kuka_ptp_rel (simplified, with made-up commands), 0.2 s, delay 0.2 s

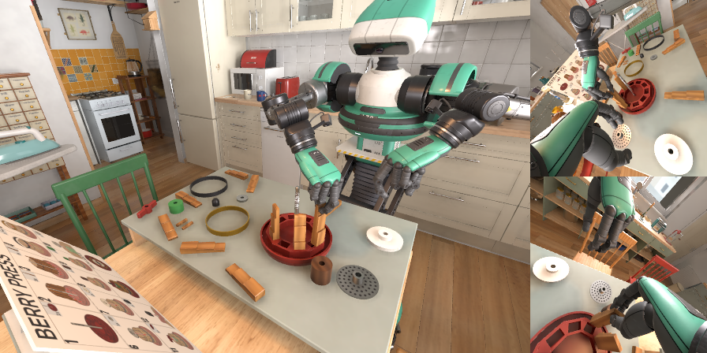R joints 85 8 -70 65 90 -69 -30, 546 106 269, 1 -1 -100, 15 99 -1, 3, tips 15 36 124, 23 54 126, 5 54 125, -10 43 56, -22 42 51. L joints 75 81 -62 125 95 -62 -2, 424 219 301, -1 -2 -100, -71 70 -1, 44, tips 15 -17 125, 24 -76 125, 7 -76 126, -10 -40 66, -22 -39 59. Torso joints 281. Base. Camera 978 359 595, -62 -64 -45, -71 71 -3

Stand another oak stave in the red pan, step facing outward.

R: PTP_REL {A1 0.05, A2 -0.13, A3 -0.03, A4 -0.28, A5 0.01, A6 -0.18, A7 -0.14}
R: GRIP(0.0)
L: PTP_REL {A1 -0.03, A2 -0.06, A3 -0.01, A4 -0.11, A5 0.01, A6 0.00, A7 -0.07}
L: GRIP(44.5)
